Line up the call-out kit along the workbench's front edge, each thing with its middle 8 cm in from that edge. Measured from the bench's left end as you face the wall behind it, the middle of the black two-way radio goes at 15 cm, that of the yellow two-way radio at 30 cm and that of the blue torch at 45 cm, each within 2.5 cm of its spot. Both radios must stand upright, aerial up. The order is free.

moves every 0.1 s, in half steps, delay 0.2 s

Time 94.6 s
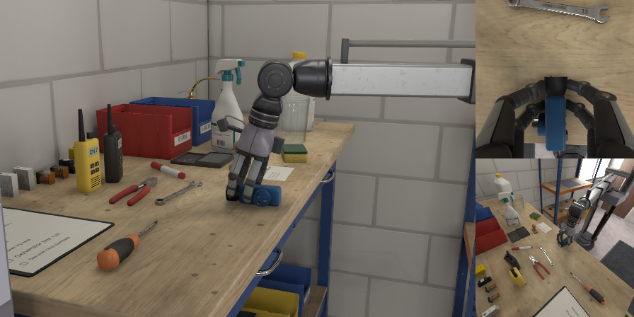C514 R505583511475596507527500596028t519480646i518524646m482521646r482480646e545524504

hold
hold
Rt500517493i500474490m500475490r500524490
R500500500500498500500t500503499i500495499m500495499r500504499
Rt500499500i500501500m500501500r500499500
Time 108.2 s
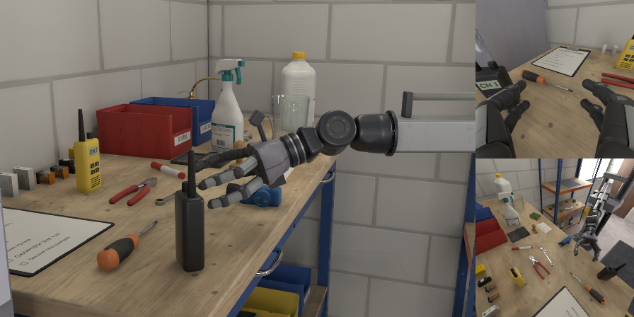C514 R485567473407533482481501598088t519448646i518551646m482552646r482449646e565546486

R426500573500520500500
R426500573500520500500
R428500575500522500500
R430500579500522500500
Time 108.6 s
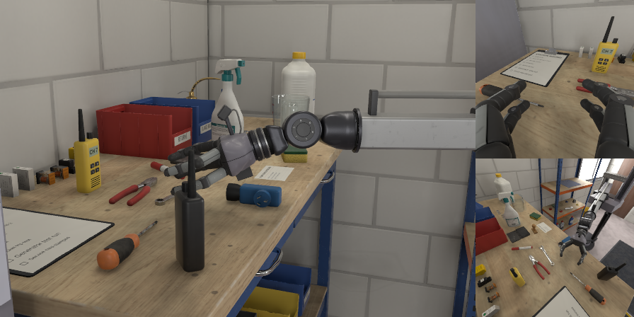C514 R469566490406533497497500600088t519448646i518551646m482552646r482449646e550546492

R433500580500522500500
R436500578500522500500
R440500575500522500500
R447500566500518500500
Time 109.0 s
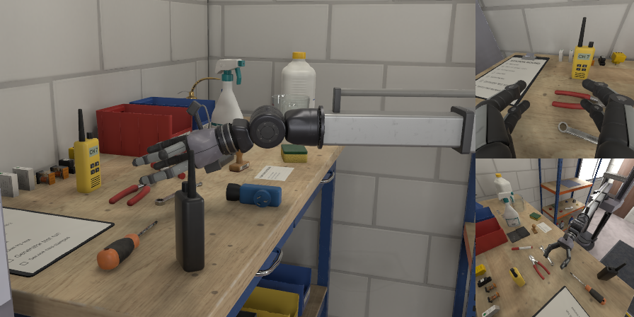C514 R455566507406533512512500599088t519448646i518551646m482552646r482449646e535546500

R453500555500514500500
R461500540500510500500
R469500527500506500500
R480500513
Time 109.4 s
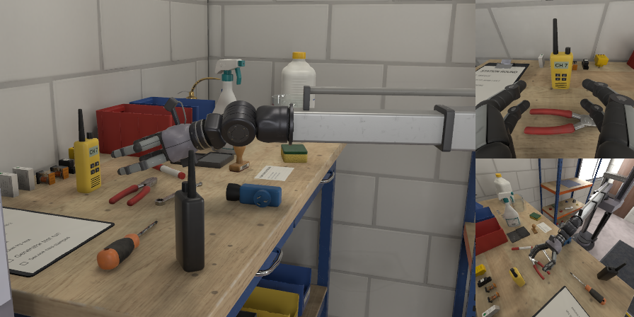C514 R444566520408533523524500597088t519448646i518551646m482552646r482449646e524546505

R493500505
hold
hold
R473502508t499505500i500496500m500497500r500503500
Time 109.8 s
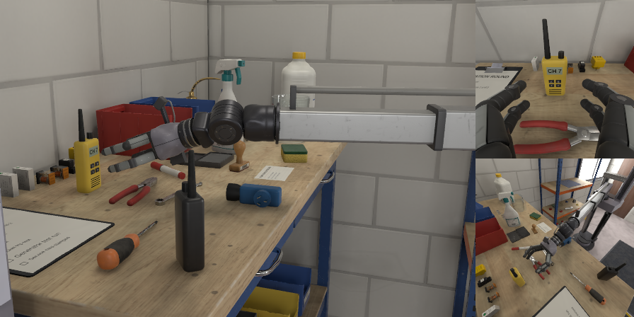C514 R441567523409533524526500597088t519448646i518551646m482552646r482448646e521546506

R444504516500500498500t499508500i500494500m500495500r500505500
R426506521t500506500m500495500r500505500
R428504520500500498500i500494500m500495500r500505500
R440502517i500494500m500495500r500505500
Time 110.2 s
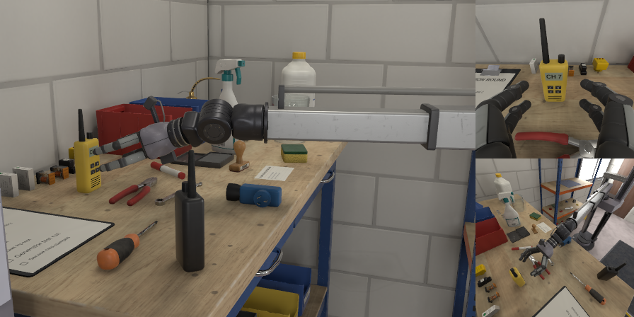C514 R431567526409534524526500597077t518454646i518547646m482548646r482452646e512546509

R453502513i500495500m500495500r500505500
R473500508t500502500i500495500m500495500r500505500
R490500503t500504500i500495500m500495500r500505500
Rt500505500i500495500m500495500r500505500
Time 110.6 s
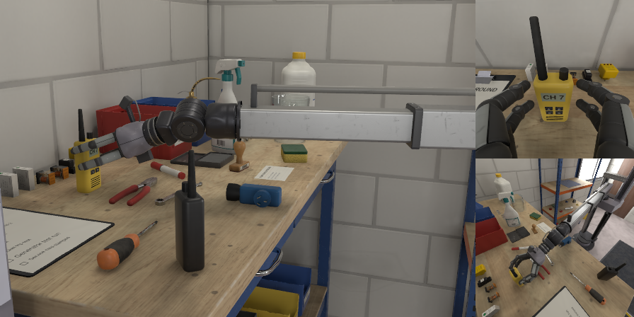C514 R421568529409535524526500597070t519455646i518541646m482543646r482458646e501546512

Rt500505500i500495500m500495500r500505500
Rt500505500i500495500m500495500r500505500
Rt500505500i500495500m500495500r500505500
Rt500505500i500499500m500495500r500499500
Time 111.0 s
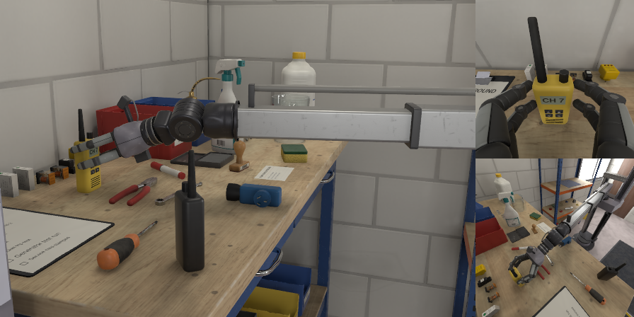C514 R421568529409535524526500597059t519461646i518535646m482537646r482463647e501546512

Rt500505500i500501500m500495500r500499500
Rt500503500i500495500r500506500
Rt500514497i500477495m500480495r500523495
Rt500525493i500463487m500465488r500537488
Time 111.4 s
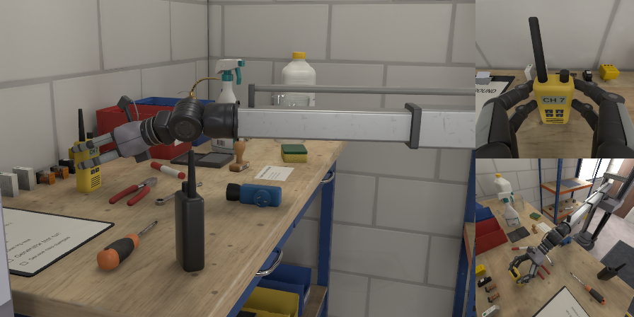C514 R421568529409535524526500597056t519464647i518535647m482534647r482463647e501546512

Rt500530490i500458483m500459483r500542484
Rm500460484
R508488497501498506500
R518474495504496512500
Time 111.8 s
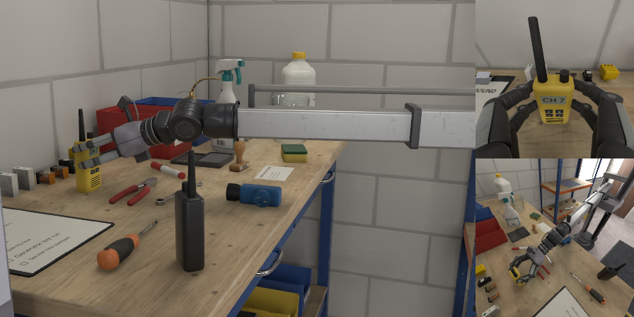C514 R421568529409535524526500597051t519466646i518533646m482532646r482466646e501546512

R535460489505494520500
R550450481505490523500
R557454476505490521500
R557464474502492516500
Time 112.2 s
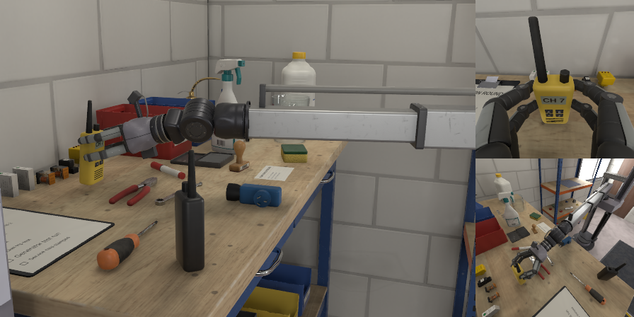C514 R427560527405523521521500598051t519466646i518533646m482532646r482466646e510546511

R537480479501494510500
hold
hold
R500498500
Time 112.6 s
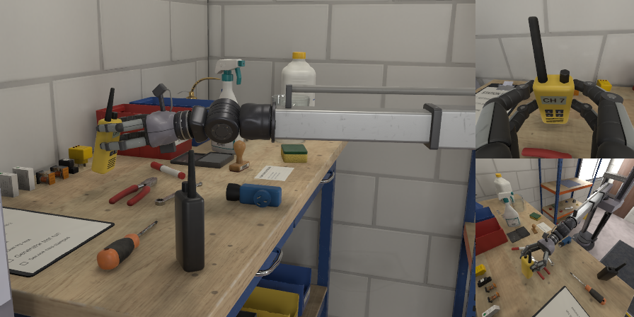C514 R435555522403515517517500599051t519466646i518533646m482532646r482466646e520546510

hold
R502498500
R520496487500498502500
R546492469501496504500
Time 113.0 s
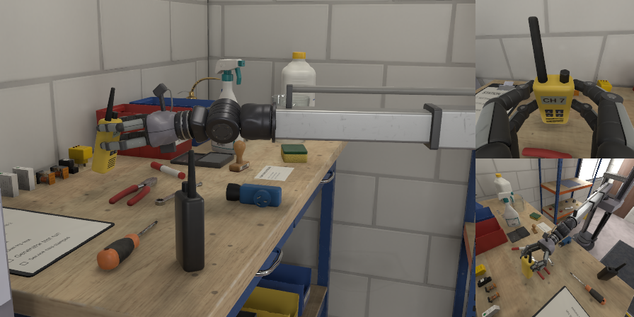C514 R435555522403515517517500599051t519466646i518533646m482532646r482466646e520546510

R568490454501494504500
R577496445500494502500
R577500445500494500500
R568500450500496500500
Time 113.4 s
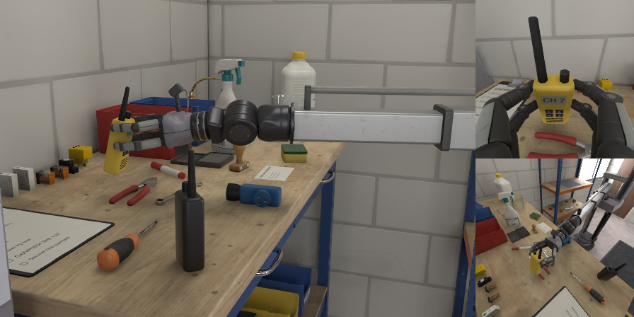C514 R447554513402513513513500599051t519466646i518533646m482532646r482466646e533546503

R555500458500496500500
R545500461500496500500
R549498461500496500500
R560498455500496500500
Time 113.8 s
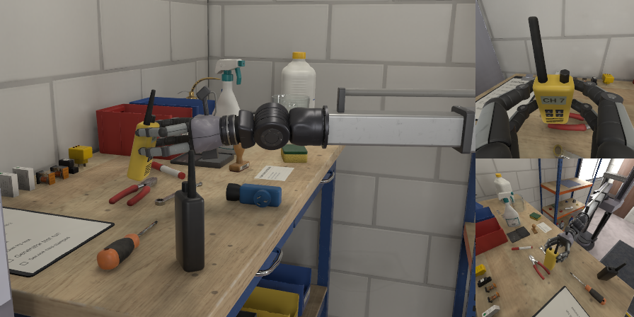C514 R460554504401513510510500599051t519466646i518533646m482532646r482466646e545546496

R573498447500494500500
R582500440500494500500
R588500437500494500500
R588500437500494498500
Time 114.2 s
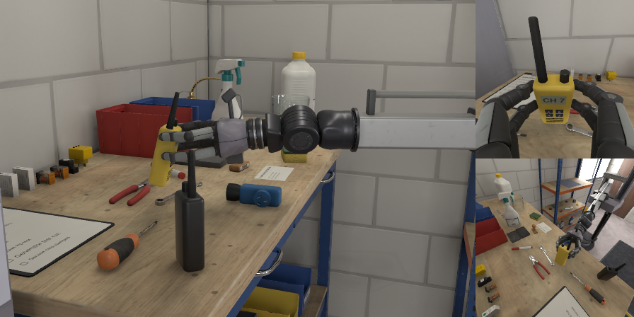C514 R475554493401513506507500600051t519466646i518533646m482532646r482466646e560546489

R586508437499492496500
R578516440499494492500
R565528444500494486500
R548538453501494480500
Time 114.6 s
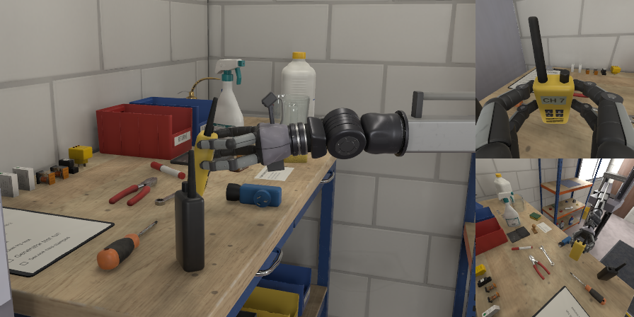C514 R493556479401516502502500600051t519466646i518533646m482532646r482466646e578546479

R526542468501496478500
R507540481499498478500
R497532492499500482500
R494524499500500488500
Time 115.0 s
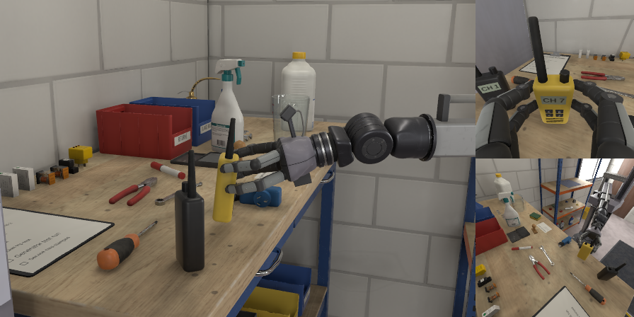C514 R499565472405531499499500600051t519466646i518533646m482532646r482466646e583546474

R496516501
R498506500500500498500
hold
hold
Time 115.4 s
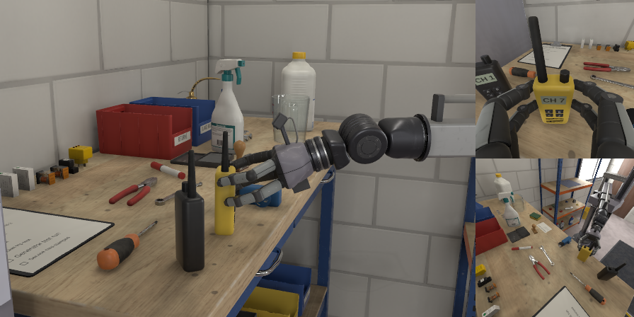C514 R498568471406535499499500600051t519466646i518533646m482532646r482466646e581546474

R500500500500500500500
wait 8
R500502500t500516496i500476494m500477494r500524494
R500502500500498498500t500502500i500497500m500498500r500502500
Rt500499500i500501500m500501500r500499500
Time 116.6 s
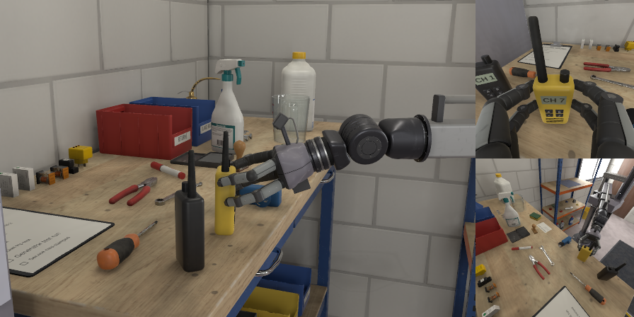C514 R498568471406535499499500600052t519465646i518533646m482533646r482466646e581546474

Rt500499500i500501500m500501500r500499500
R500502500t500498500i500501500m500501500r500499500
R502500502t500498500i500502500m500502500r500498500
R518498499t500492500i500509500m500509500r500492500
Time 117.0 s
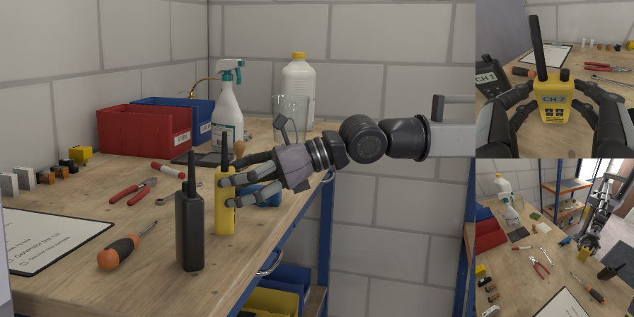C514 R498568471406535499498500600057t519463646i518536646m482535646r482463646e581546474

R536496499500502502500t500488500i500514500m500514500r500487500
R558494496t499484500i500517500m500518500r500484500
R572494494501500504500i500513500r500488500
R578494491501500506500
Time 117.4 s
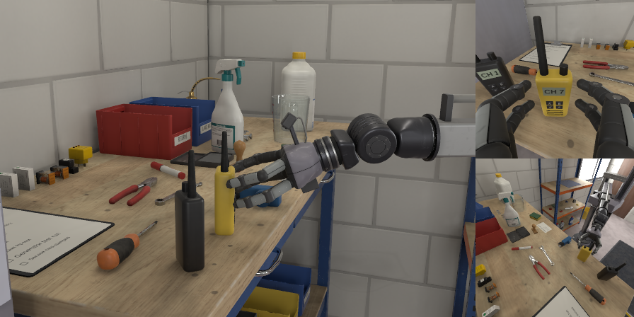C514 R506567471406535499499500600082t519451646i518548647m482548647r482452647e588546474

R575492487499500506500t500498500i500503500r500497500
R566492484
R557492488500500502500
R545494490500500502500
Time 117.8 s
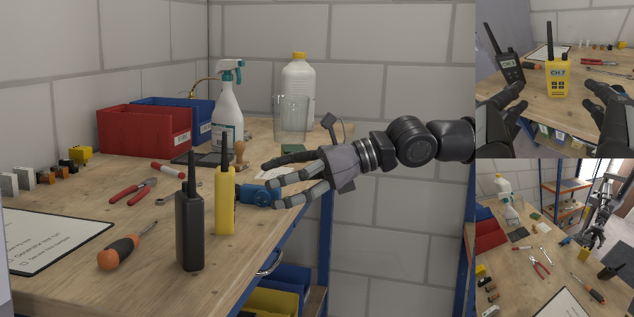C514 R521566468405531499499500600095t518445646i518555647m482555647r482445647e604546472

R533498491
R519500493500500502500
R508500497
hold
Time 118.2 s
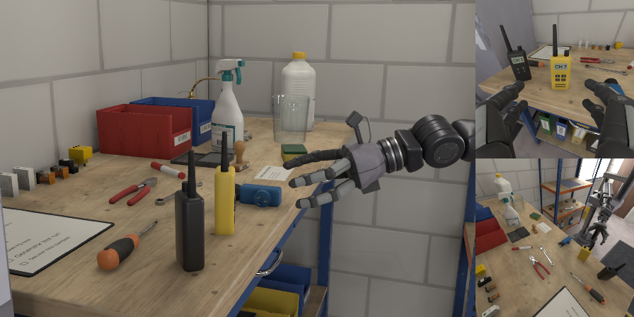C514 R529565467405530499499500600095t518445646i518555647m482555647r482445647e612546471

hold
hold
hold
hold
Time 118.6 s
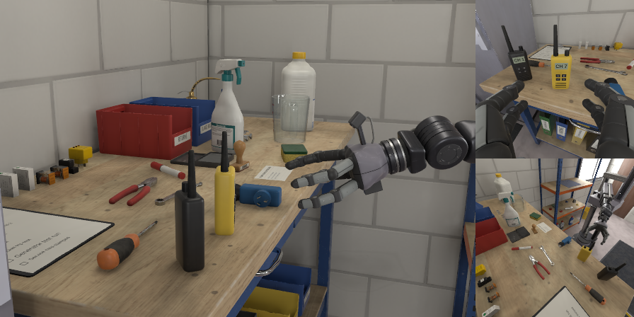C514 R529565467405530499499500600095t518445646i518555647m482555647r482445647e612546470

hold
hold
hold
hold
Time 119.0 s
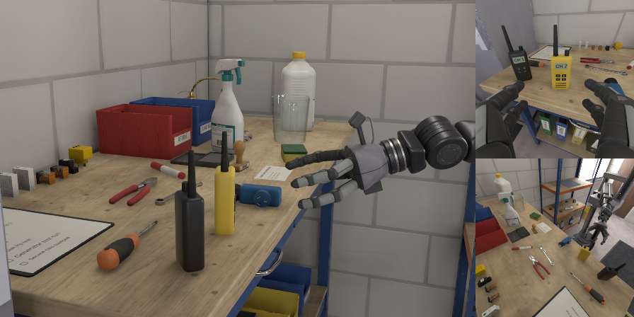C514 R529565467405530499499500600095t518445646i518555647m482555647r482445647e612546470

done
